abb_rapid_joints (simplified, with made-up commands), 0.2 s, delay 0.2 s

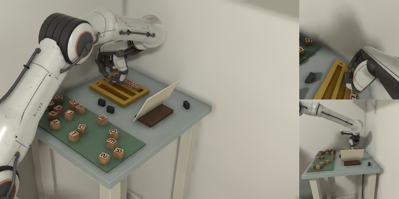R joints 0 47 66 25 78 -118, 751 160 26, 0 12 -99, 23 97 11, 6, tips 24 47 155, 25 87 157, 9 62 103, -14 58 88, -30 55 80. Torso joints 386. Camera -270 -539 769, 74 38 -55, 49 -87 6
MoveAbsJ [0.3,46.6,65.8,25.5,78.2,-118.3], v10, fine, tool0;
g_MoveTo 6.5;
Set_thumb [24.3,46.5,154.6];
Set_index [25.3,87.0,157.0];
Set_middle [9.2,61.6,102.6];
Set_ring [-13.8,57.7,88.0];
Set_little [-30.3,55.4,80.4];
Set_torso [386.0];

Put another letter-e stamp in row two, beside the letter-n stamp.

MoveAbsJ [0.2,46.0,65.2,24.8,79.0,-117.6], v60, fine, tool0;
g_MoveTo 5.9;
Set_thumb [24.5,46.5,154.5];
Set_index [25.1,86.2,156.9];
Set_middle [9.2,61.6,105.4];
Set_ring [-13.9,57.8,93.0];
Set_little [-30.5,55.7,84.2];
